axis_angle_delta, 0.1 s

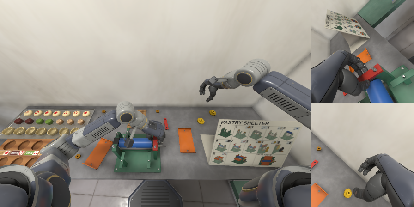R 512 -269 1141, 0 0 -100, 98 18 0, 41, tips 15 19 125, 24 74 126, 6 75 126, -10 40 66, -21 39 59. L 328 -3 1008, 1 -1 -100, 6 100 -1, 16, tips 16 -29 124, 24 -61 125, 6 -60 125, -10 -43 56, -22 -42 51. Base. Head 0 48. Camera 112 -1 1528, 67 0 -75, 0 -100 0

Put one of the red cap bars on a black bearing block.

right position: 0.0 0.0 0.0; gripper: 4.1; thumb: 0.0 0.0 0.0; ring: 0.0 0.0 0.0; little: 0.0 0.0 0.0
left position: 0.0 0.0 0.0; gripper: 0.2; thumb: 0.0 -0.7 -0.1; index: -0.1 0.3 -0.1; middle: 0.0 0.4 -0.1; ring: 0.0 0.1 0.0; little: 0.1 0.1 0.1
base: 0.0 0.0 0.0
